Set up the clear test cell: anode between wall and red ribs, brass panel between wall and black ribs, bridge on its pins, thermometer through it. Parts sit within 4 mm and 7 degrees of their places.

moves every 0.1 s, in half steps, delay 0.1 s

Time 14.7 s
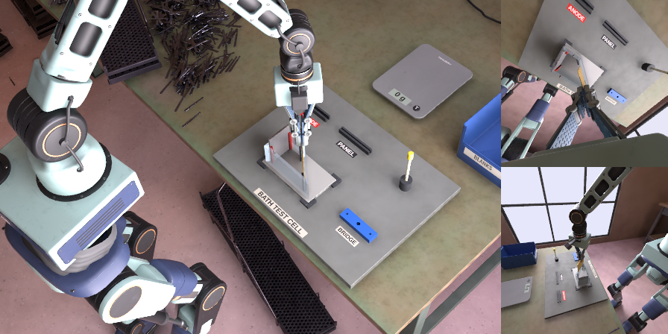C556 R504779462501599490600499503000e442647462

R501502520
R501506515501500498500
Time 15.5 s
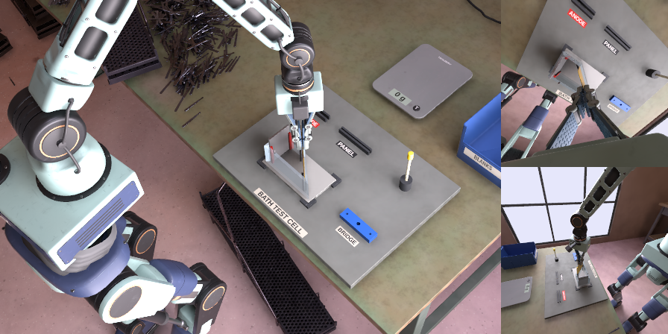C556 R504788463502600499600498503000e447650459

R500548496504500500500
R500532500
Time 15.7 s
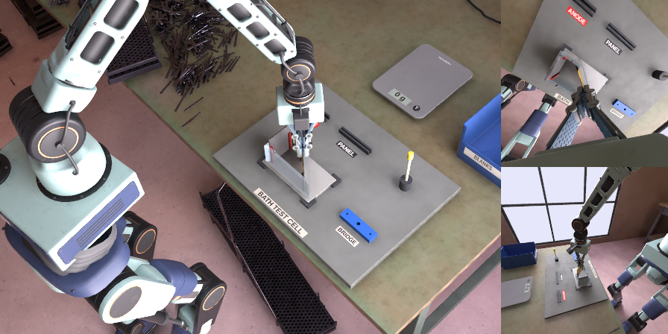C556 R504793462502600500600498503000e451653458

R500516500
R500506500
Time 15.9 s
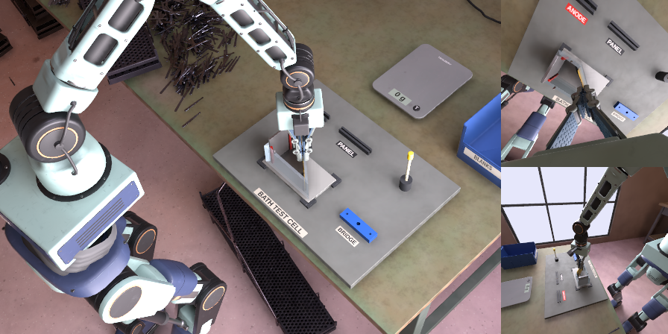C556 R504796462502600501600498503000e452654458

hold
hold
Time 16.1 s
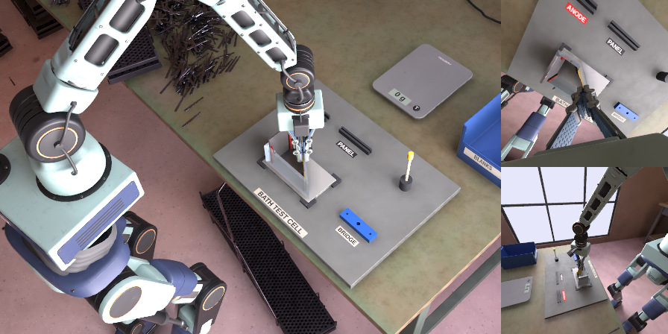C556 R504796462502600501600498503000e452654458

R500500500500500500518
hold
hold
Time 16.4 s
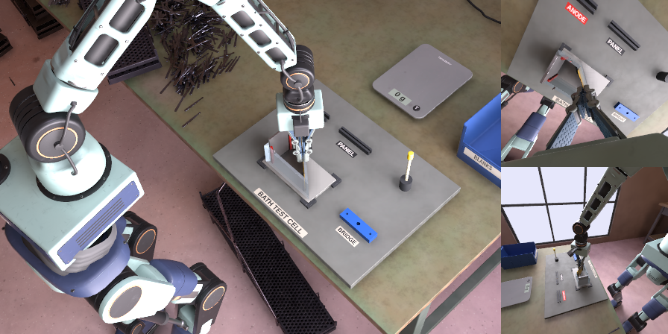C556 R504796462502600501600498503000e452654458

hold
hold
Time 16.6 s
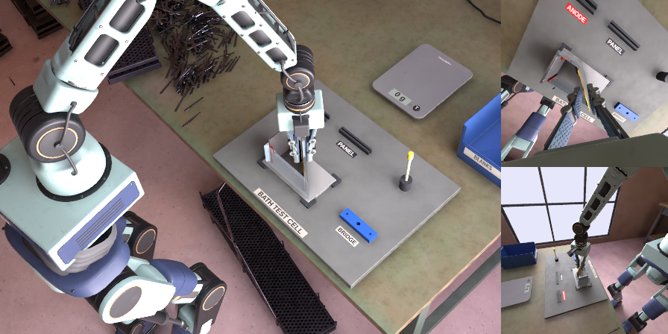C556 R504796462502600501600498503022e452654458

hold
R500486500
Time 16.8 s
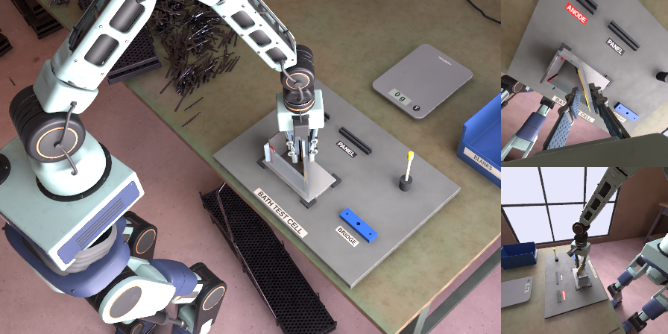C556 R504796462502600501600498503024e452654458

R500462500
R513450483500508500540
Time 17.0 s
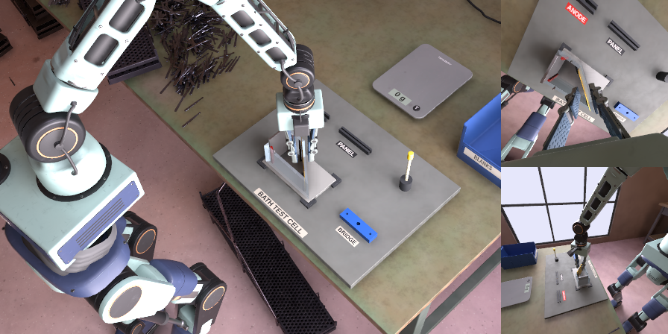C556 R504795462502600501600498503024e451653458

R536454454499524502540
R560470426499538502540
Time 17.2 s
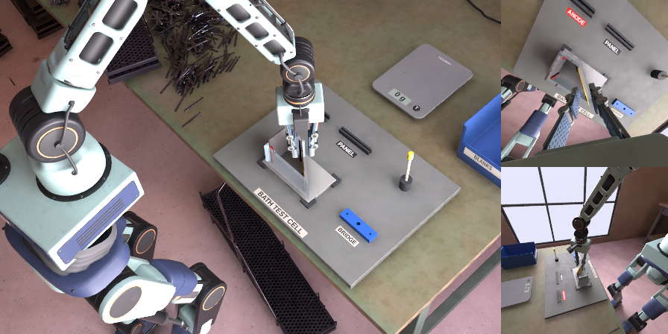C556 R505789461502600501600498500025e449650457

R571488413502546501540
R574504410502552501540e545536476
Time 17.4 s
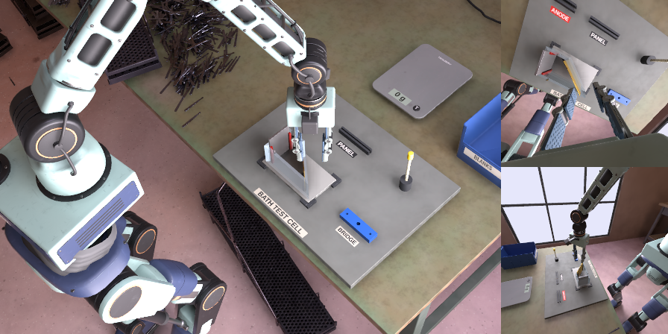C556 R513785451501600500598499482055e453652452

R574516410500556500540
R566538420500556500538
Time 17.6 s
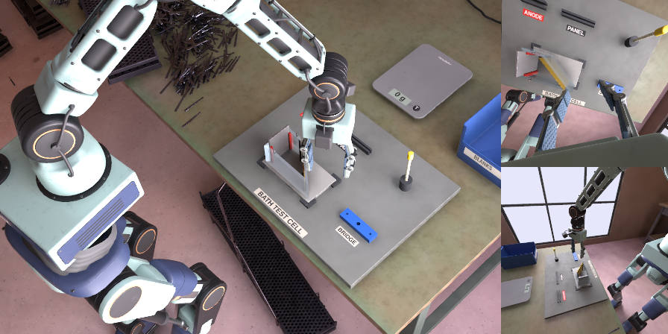C556 R519785443501600501594500467076e456654451

R555566433500554500500
R541582453498546499500
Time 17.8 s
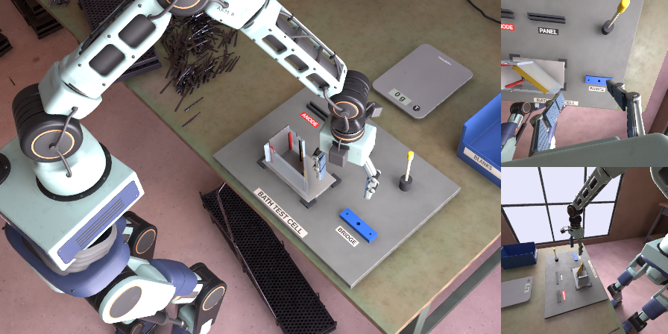C556 R527789434500600501585500447104e462661448

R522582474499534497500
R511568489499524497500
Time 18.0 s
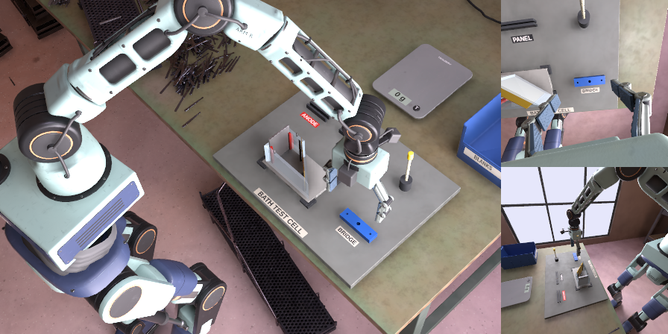C556 R531798428500600501574501433114e468670447

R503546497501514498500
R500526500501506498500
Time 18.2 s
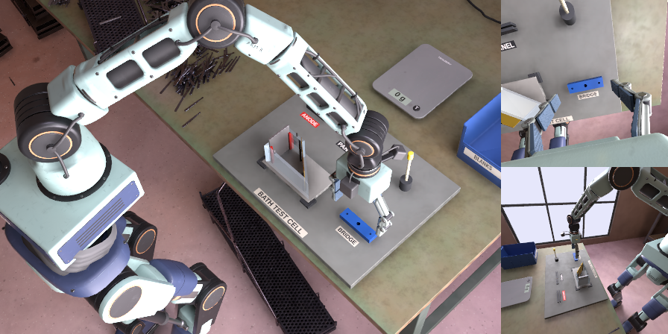C556 R533806427500600501567501426114e471676446

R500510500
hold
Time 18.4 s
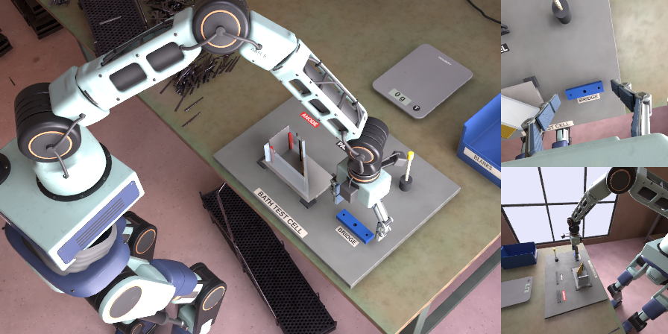C556 R533809427500600501565501424114e472678446

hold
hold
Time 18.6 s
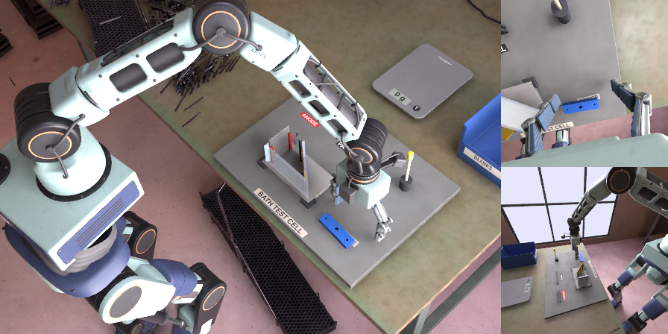C556 R533809427501600501565500424114e472678446

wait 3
R486488497500502500500
R469478493500504500500
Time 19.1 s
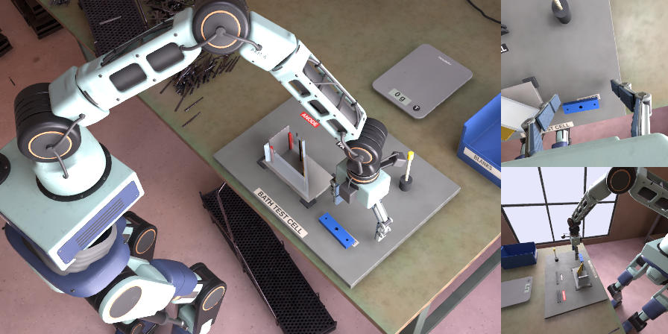C556 R532809427501600501565500424114e472676446

R449484487498506499500
R442502485498508499500
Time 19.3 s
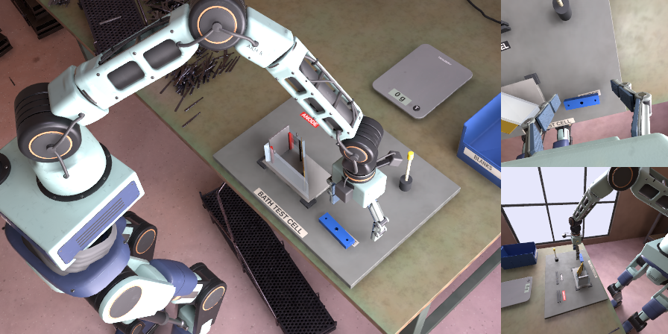C556 R530807426501600501564500423114e471674445

R459514491500506500500
R479518494e501504503
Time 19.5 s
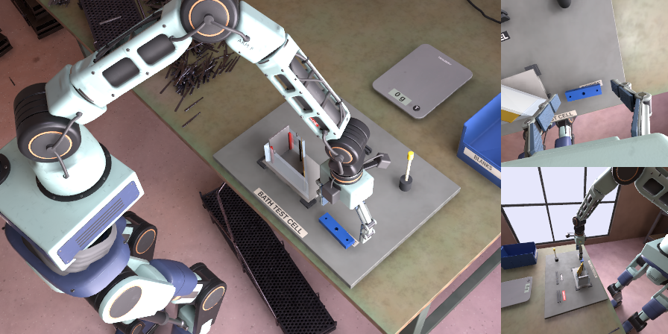C556 R523807425502600500561499421114e469670445

R493512497e504510506
R498504499499500502500e501504503
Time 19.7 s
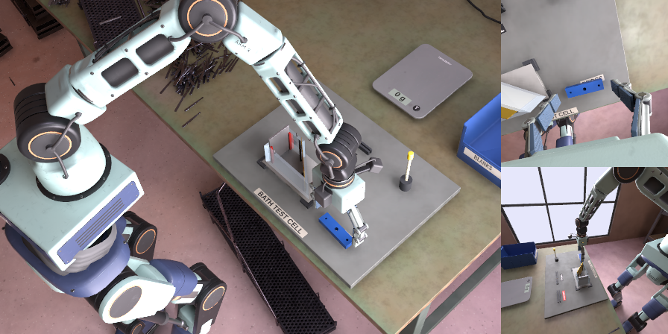C556 R521809424502600501561499420114e469670445

hold
hold
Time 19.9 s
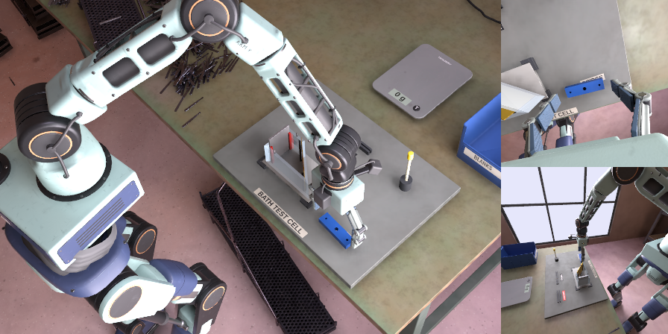C556 R520809424501600500561500420114e469671445

hold
hold
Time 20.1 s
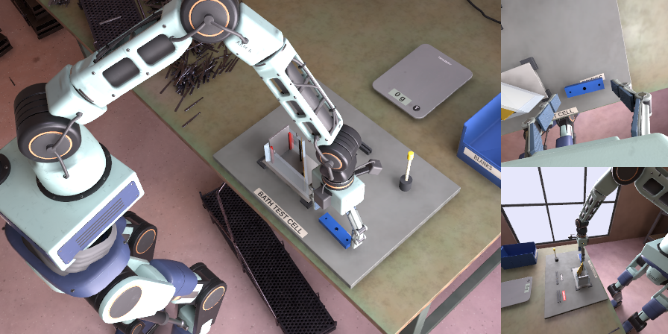C556 R520809424501600500561500420114e469671445

hold
R500516500
R502532501
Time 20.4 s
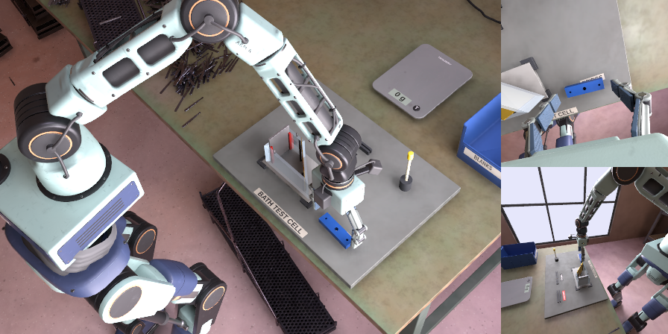C556 R520809424501600500561500420114e469671445

R502532501
R500520500500500500460
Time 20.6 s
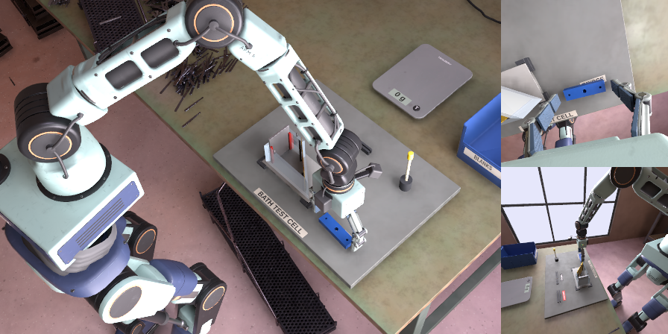C556 R520814424501600500561500420114e470673445

R498508499500500500460
R500502500500500500460
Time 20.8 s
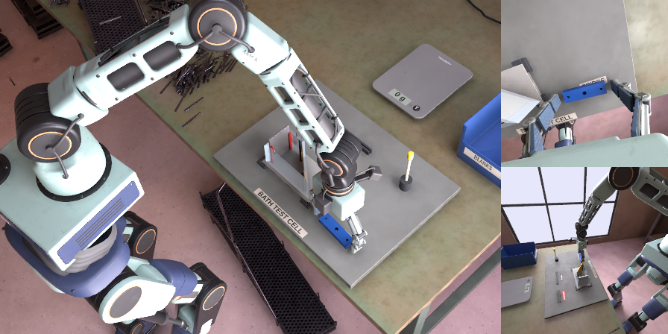C556 R520815424501600500560500420104e471675445

R500500500500500500460
R500500500500500500460
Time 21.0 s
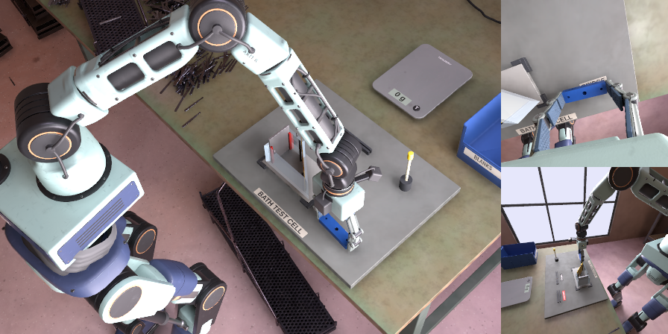C556 R520815424501600500560500420091e471675445

R500500500500500500490
R500496500500500500490
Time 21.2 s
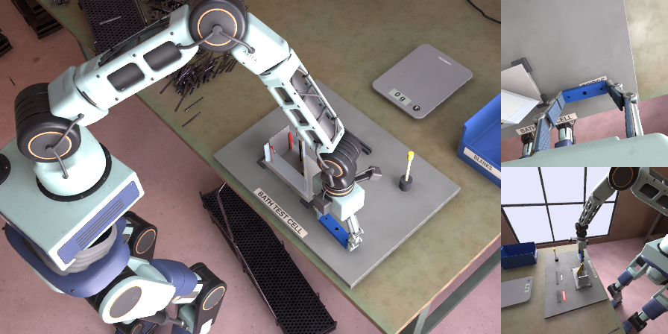C556 R520815424501600500560500420091e471675445

R500474500500494500490
R499446504500484500500
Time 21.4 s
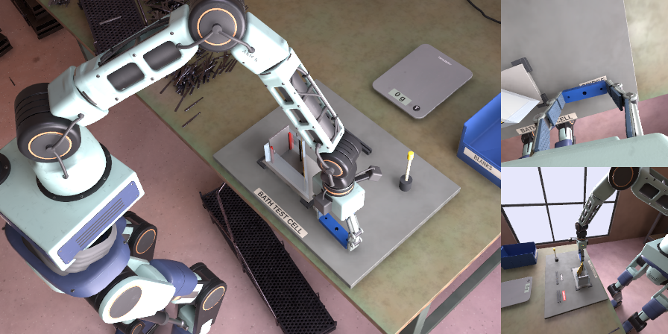C556 R520814424501600500561500421091e471675445

R493416514500466500500
R484398526499446502500
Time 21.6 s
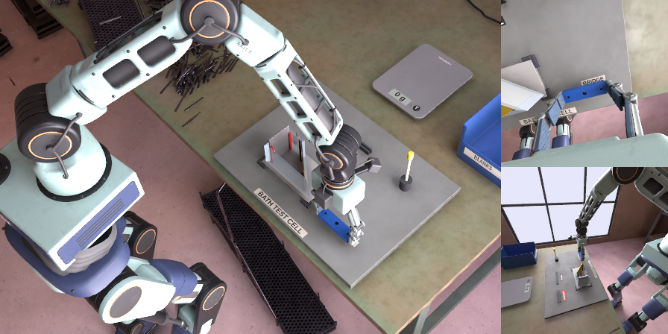C556 R520804425501600500571499430091e467666445

R475404544499434502500
R466420562499426502500e442432517
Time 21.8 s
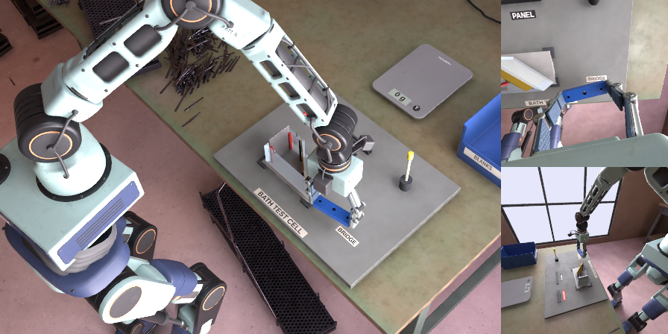C556 R518795428501600500583499444091e464662445

R459446575499424502500e447448521
R456466584499422502500
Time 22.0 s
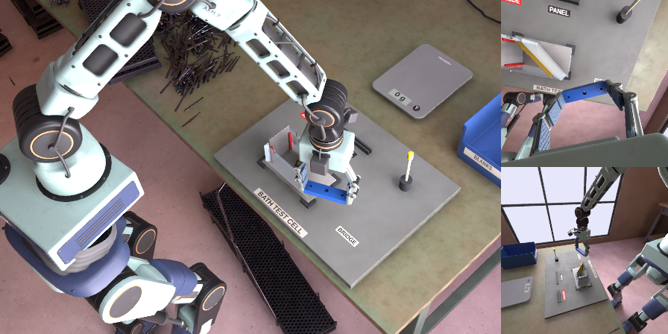C556 R514788435501600500595499470091e457654446

R454484588499424502500
R453494591502426501500
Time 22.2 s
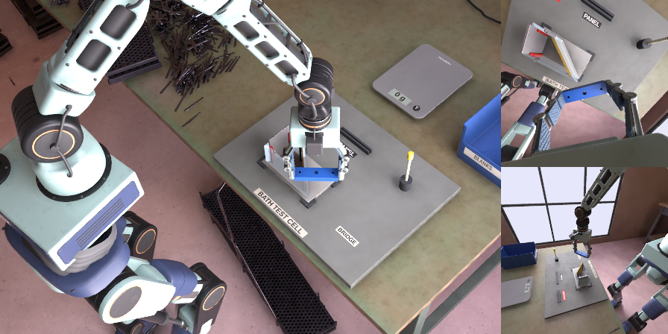C556 R508784447501600500600499506091e450648449

R449500596502426501500
R449502596499430502500
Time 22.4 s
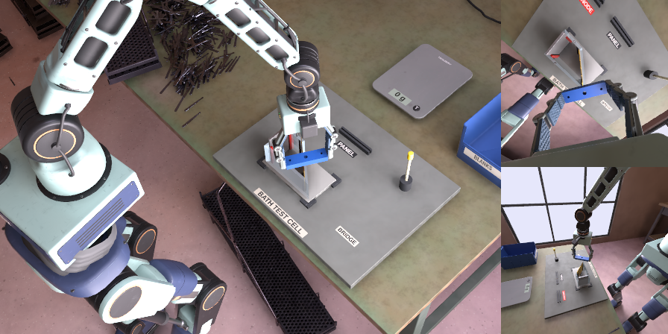C556 R504784455501600500596499527091e448647450

R455512586500442500500
R463524570502458501500
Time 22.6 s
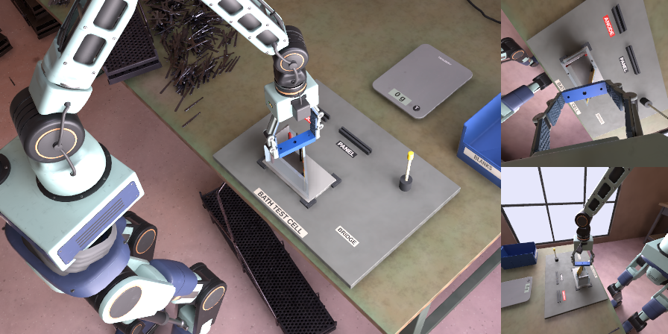C556 R498785466501600500586499551091e446645453

R479530539502474501500
R492528516502488501500
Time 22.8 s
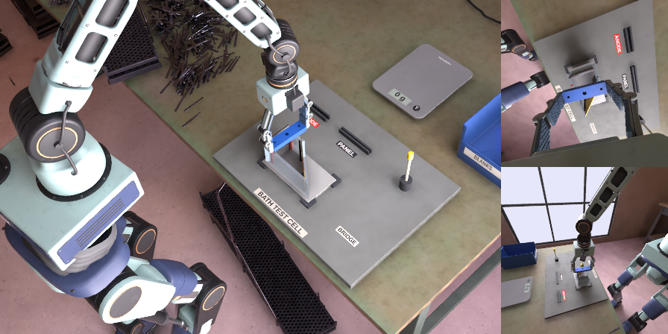C556 R494789473501600500577499564091e446647456

R499516504502496501500
R500504500
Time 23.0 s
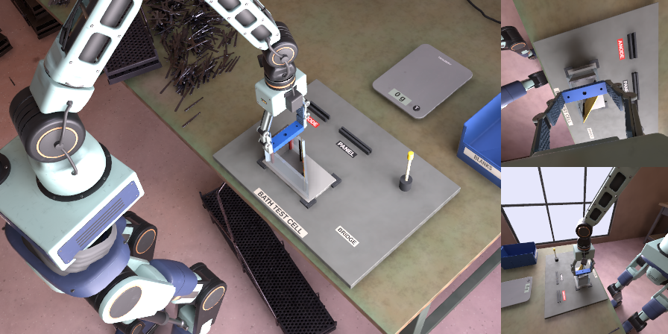C556 R494791473500600501576499565091e447648457

hold
hold
hold
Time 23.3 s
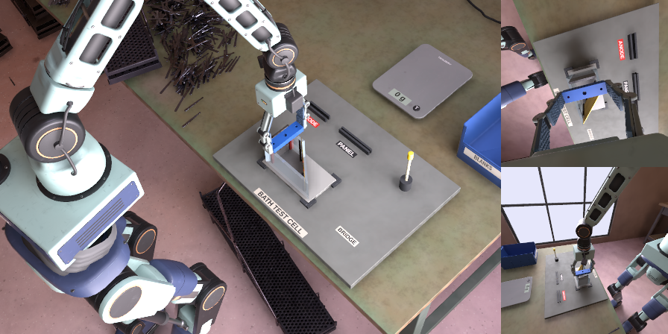C556 R494791473500600501576499565091e447648456

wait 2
R502510501498500499500
R501518503499500497500
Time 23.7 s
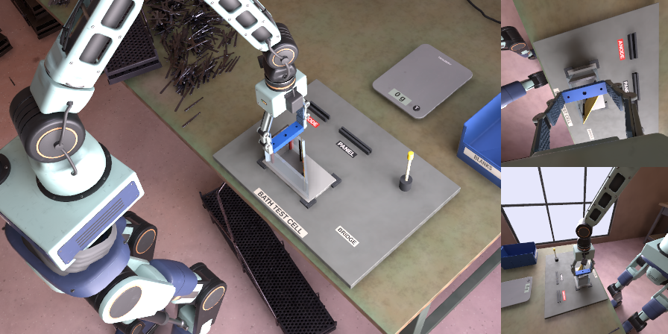C556 R494791473501600501576499565091e447648456

R499518502
R500512500
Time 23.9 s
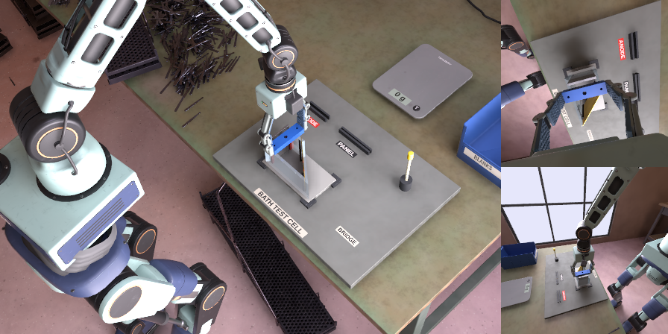C556 R494793474501600500576499565091e448649457

R500512500
R500514500
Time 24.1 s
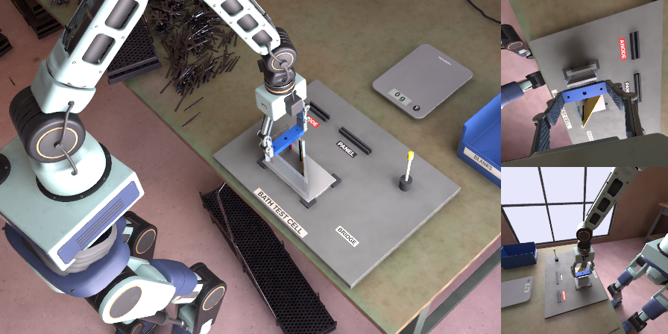C556 R494795474502600500576499565091e449650458

R500512500
R500510500e502506511
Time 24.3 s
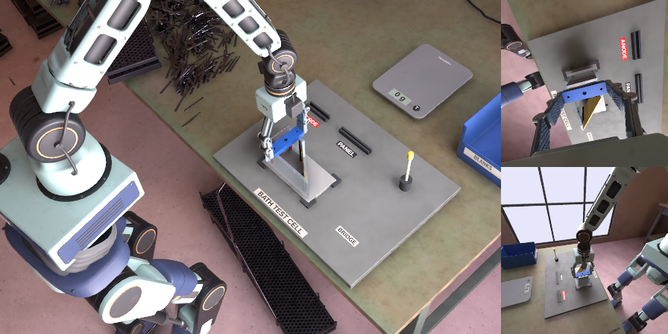C556 R494796474502600500576499565091e449651458

Re498504510
hold
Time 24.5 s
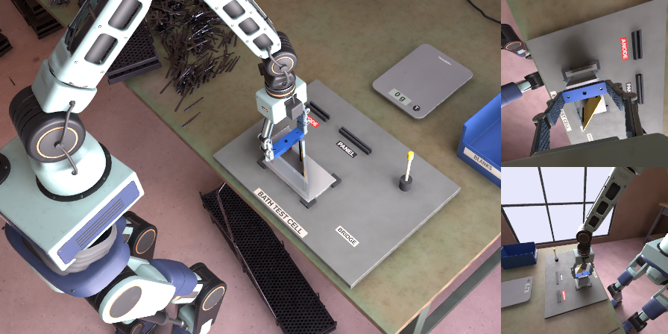C556 R494797474501600500576499565091e450652459

hold
hold
R500502500500500500517
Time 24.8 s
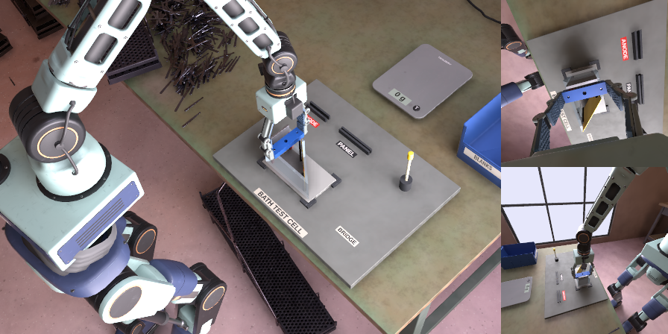C556 R494797474501600500576499565091e450652459

hold
hold
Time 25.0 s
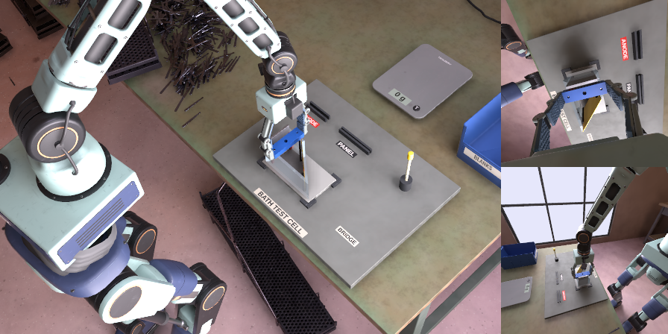C556 R494797474501600500576499565091e450652459

hold
hold
